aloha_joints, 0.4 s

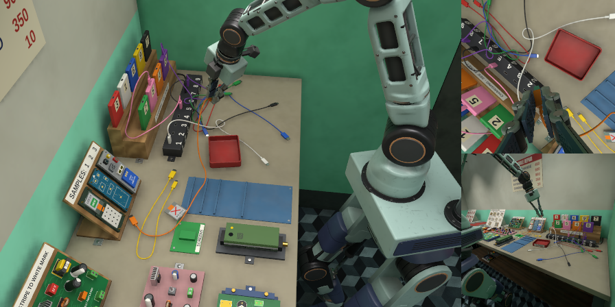R joints 32 18 -9 112 -11 31 -66, 409 -373 250, 17 -34 -93, -53 76 -37, 11. Torso joints 397. Base. Camera 547 647 1044, -13 -69 -71, -98 18 0
[0.559, 0.311, -0.165, 1.949, -0.188, 0.537, -1.159, 0.08, 0.397, 0.000, 0.000, 0.000]

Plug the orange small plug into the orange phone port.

[0.901, 0.420, -0.073, 1.732, 0.172, 0.658, -1.410, 0.00, 0.397, 0.000, 0.000, 0.000]
